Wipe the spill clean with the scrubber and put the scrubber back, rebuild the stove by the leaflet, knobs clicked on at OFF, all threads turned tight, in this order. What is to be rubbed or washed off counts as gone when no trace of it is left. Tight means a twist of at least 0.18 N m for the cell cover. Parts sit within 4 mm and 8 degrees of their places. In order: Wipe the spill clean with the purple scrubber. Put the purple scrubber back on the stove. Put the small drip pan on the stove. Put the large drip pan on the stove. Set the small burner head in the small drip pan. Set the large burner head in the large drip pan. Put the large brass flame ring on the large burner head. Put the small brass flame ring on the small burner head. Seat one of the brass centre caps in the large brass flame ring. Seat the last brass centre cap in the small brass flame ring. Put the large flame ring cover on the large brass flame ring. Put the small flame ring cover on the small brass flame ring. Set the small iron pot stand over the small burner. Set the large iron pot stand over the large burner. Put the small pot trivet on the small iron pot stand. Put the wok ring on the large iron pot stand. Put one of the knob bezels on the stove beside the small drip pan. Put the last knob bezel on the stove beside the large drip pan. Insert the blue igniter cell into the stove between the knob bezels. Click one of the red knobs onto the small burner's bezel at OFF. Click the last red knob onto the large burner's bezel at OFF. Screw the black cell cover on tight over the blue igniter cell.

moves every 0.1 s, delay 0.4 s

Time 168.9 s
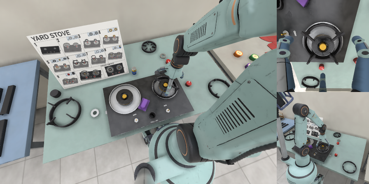C566 R543631327499600499521501598142t500411642i577544643m423544642e547504269 E483566

R448501487i496498500m504497500
R447501486t500501500i496498500m504498500
R448501487500500501500t500503500m503498500
R446501487t500504500i498499500
R447501487t500505500
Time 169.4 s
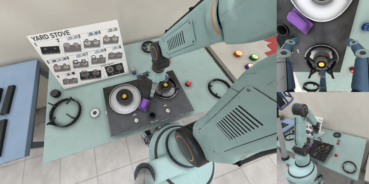C566 R519632321500600500521500598133t500424646i564537647m436537647e545504269 E483566

R447501487t500509502i486492502m513492502
R447501487t500501500i500499500m501500500
R447501487t500511501i486492501m515492501
R446501487t500497499i507504499m494504499
R447501487m494503499
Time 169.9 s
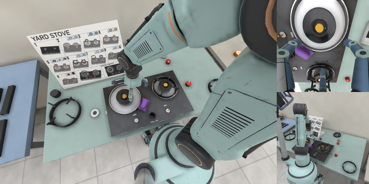C566 R491632313500600500521500598124t500429647i560535647m439535647e537506273 E483566

R447502487
R447502487
R447501487
R447501487
R447501487
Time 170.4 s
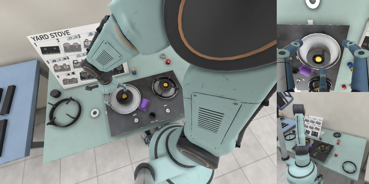C566 R462632305500600500521500598120t500431647i558534647m442534647e522511278 E483566

R447501487
R448501487
R449501488501500500500
R448501488
R448501487
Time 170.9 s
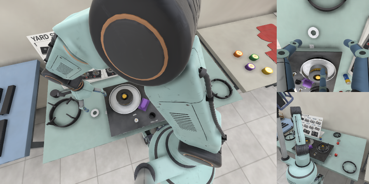C566 R433633298500600499521500598124t500430647i561535647m440535647e504520278 E483566

R447502487
R449504488
R451507488
R461513490
R473519494
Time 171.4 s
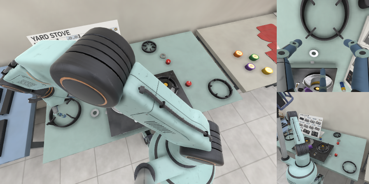C566 R404633290501600500521500598124t500430647i561535647m440535647e485535275 E483566

R486519498
R495515499
R499507500
hold
hold
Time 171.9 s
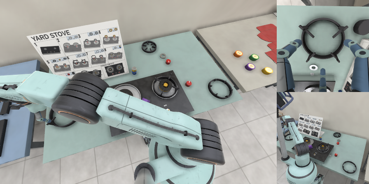C566 R384640285501600500521500598124t500430647i561535647m440535647e468559271 E483566

R500500500
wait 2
R501504500499501500500
R501509500
R501518500
R501526500
R500530501
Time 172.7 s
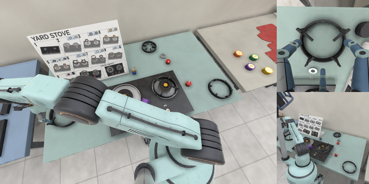C566 R383643285500600500521500598124t500430647i561535647m440535647e467562271 E483566

R500529501
R500519500
R500510500
R500504500
R500503500
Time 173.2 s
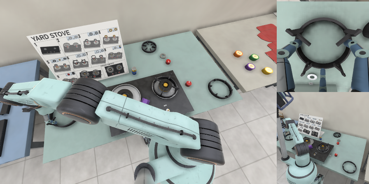C566 R384654285500600499522501598124t500430647i561535647m440535647e466566271 E483566

R500502500
hold
hold
Rt500494501i505503501m495503501
Rt500485497i514508496m486508496
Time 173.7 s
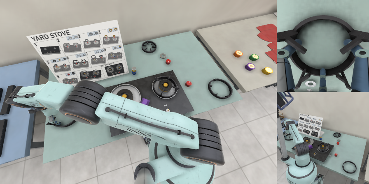C566 R384660285500600499522501598124t500430647i561535647m440535647e465569272 E483566

Rt500485496i521512491m479512491
Rt500485495i521512489m479512489
Rt500486494i524514485m476514485
Rt500483492
Rt500479489
R500500500501500500500t500476487m476513486
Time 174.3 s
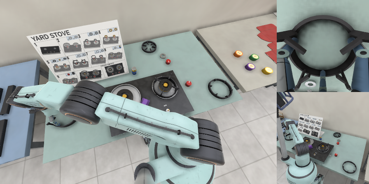C566 R384660285500600499522501598142t500421646i569540646m432539646e465569272 E483566

Rt500475485
Rt500473485m476512486
hold
hold
R500499499
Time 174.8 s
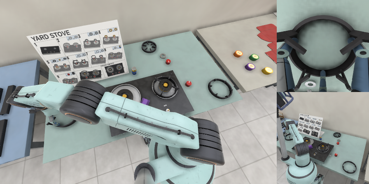C566 R384660285500600499522501598142t500422645i569540646m432539646e465569272 E483566

R500496500
R502486500
R506475502
R520468505
R534467507
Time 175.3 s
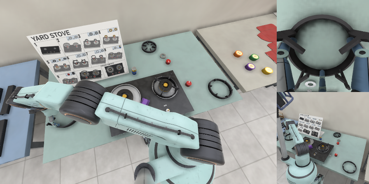C566 R384660285500600500522500598142t500419643i569537647m431537646e465569271 E483566

R543471509
R547477510
R548482510
R549483510
R550483510
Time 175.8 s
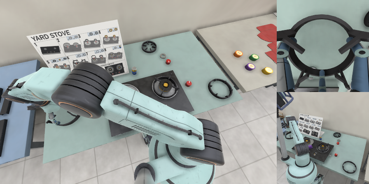C566 R394648287499600500522500598142t500419642i569537647m431536646e472553273 E483566

R549483510
R548483510
R548483510
R550483511500500499500
R550484511
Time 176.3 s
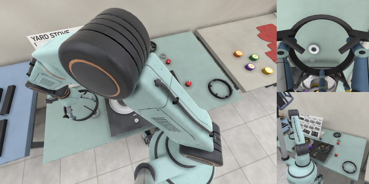C566 R421639293499600500522501598142t500419642i569537647m431536646e491530277 E483566

R550485510
R550487510
R550490511
R550495511
R546507510
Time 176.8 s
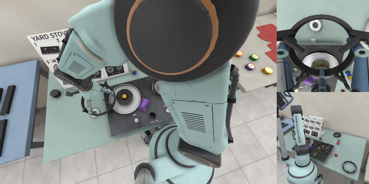C566 R448631299499600500521500598142t500419642i568537647m431536646e511516277 E483566

R539517509
R524524506
R512526503
R504521501
R501513500
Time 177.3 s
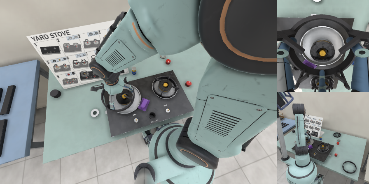C566 R474631305499600500521501598142t500418642i568537647m431536646e528508275 E483566

R500505499
hold
R500497500
hold
hold
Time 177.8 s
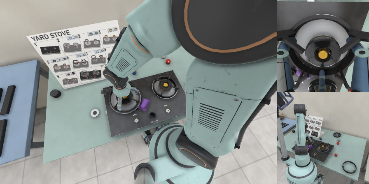C566 R479643306500600500522500598142t500418642i568537647m431536646e525511279 E483566

hold
R500499501
R500500503
R501501503501499500500
R501502501
R500503500500500500500
R500504500
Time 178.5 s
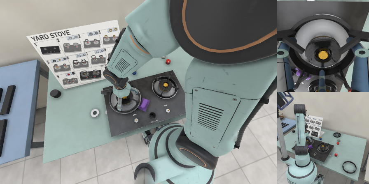C566 R479643306500600500522500598142t500418642i568537647m431536646e524511280 E483566

R500504500
R500503499
R500503499
R500503500
hold
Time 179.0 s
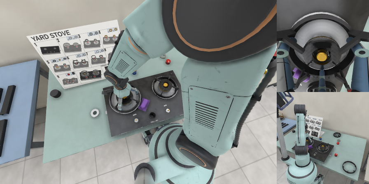C566 R479646307500600500521500598142t500418642i568537647m431536646e523512281 E483566

R500498500
hold
hold
hold
hold
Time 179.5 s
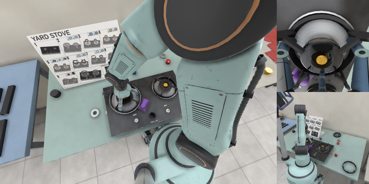C566 R479648307500600500521500598142t500418642i568537647m431536646e521513282 E483566

hold
Rt500491500i505506497m496506497
Rt500505504i492500499m510500500
hold
Rt500505502
R501502500t500502501m504499500
hold
R500501500
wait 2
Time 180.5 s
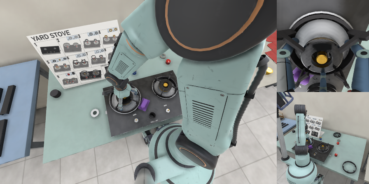C566 R479648307500600500521500598129t500423646i561537646m441536646e521513282 E483566

R500491500
R500481500
R500474500
R500470500
R500472500
R501478499
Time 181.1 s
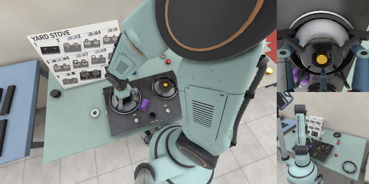C566 R479647307500600500521500598128t500423647i560537646m442536646e522512281 E483566

R500488500
R500496501
hold
R500500500
Ri506502501m491503501
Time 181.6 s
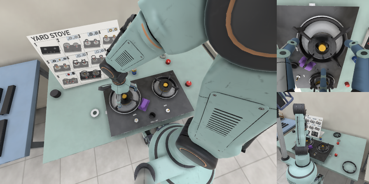C566 R479632307500600501521500598128t500423647i560537646m442536646e531507275 E483566

Rt500490497i517508497m481509496
Rt500478489i526513488m473514488
Rt500473483i528515483m471516482
Rt500478484i520511485
Rt500488490
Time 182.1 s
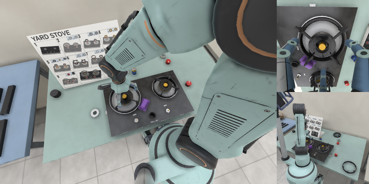C566 R479631307500600500521500598134t500423647i564538646m437538647e532507274 E483566

Rt500495495
hold
hold
R506501510t500506505i494497504m506496504
R514503521t500512510i489494508m512493508
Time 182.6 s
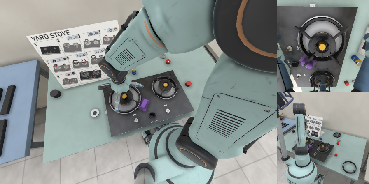C566 R479631307500600500521500598142t500392628i594554630m405555629e532507274 E483566

R520504531t500512510i489494508
R524505538t500512510i490494508m510494508
R527506542500499499500t500511508i488493509m511494509
R527505543t500512508i489494508m510494508
R528505543500500499500t500505503i498499501m505497504
R528506542500500499500t500511504i485491506m515491506
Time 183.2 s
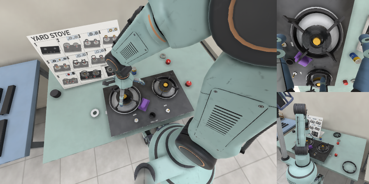C566 R484633315500600500521500598142t500401636i585549636m414550635e532508277 E483566

R528506543t500501501i497498502m504498503
R527506543500500499500t500501501
R528506543t500499500i501501501m500500501
R528506543500499499500i502501499m499500499
R527505543
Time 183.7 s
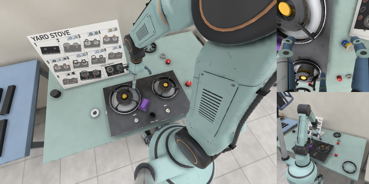C566 R499636339500600499520501598142t500415645i573542645m426543645e533512287 E483566

R527505542500500499500m499501499
R527506542
R527506543
R527506543501499499500
R528506543
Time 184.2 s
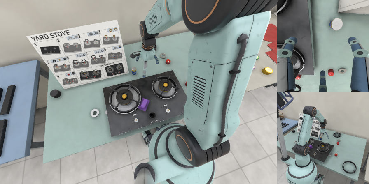C566 R514639363501600498519502598142t500417646i571541647m429541647e535520301 E483566

R528506543500500499500
R527506542
R526509541500500499500
R524513537
R518518528
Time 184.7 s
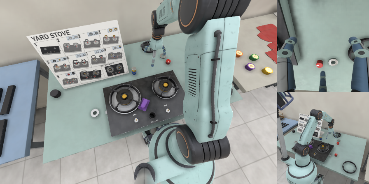C566 R529642387502600498519502598142t500417646i572541646m429541646e539532316 E483566

R512521519
R506518509501499499500
R501514502
R499507500
hold
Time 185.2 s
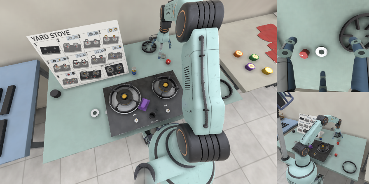C566 R542648407503600496519503598142t500417646i572541646m429541646e545550330 E483566

R500500500
hold
hold
R500504500
R501508500
R501511500
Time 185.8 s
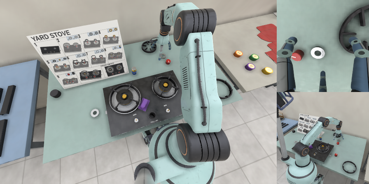C566 R544654410504600497518502598142t500417646i572541646m429541646e545555332 E483566

R500512500
R500510500
R500506500
R500503497
R500501492
R501500486
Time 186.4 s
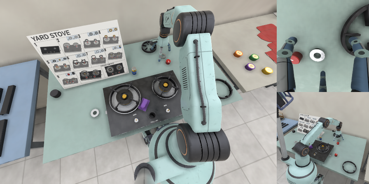C566 R544659410504600497518502598142t500417646i572541646m429541646e545558333 E483566

R501499481
R501499479
R501500480i499498501
R501500484
R500500489i498497502
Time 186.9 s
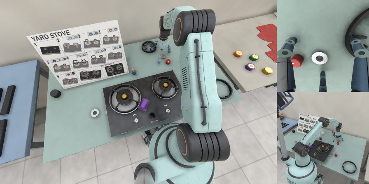C566 R544661406504600497518502598142t500417646i572543646m429541646e545555332 E483566

R500497496i497497502
R499495501i497496502
R499491503
R499488503
R494489509i500501499
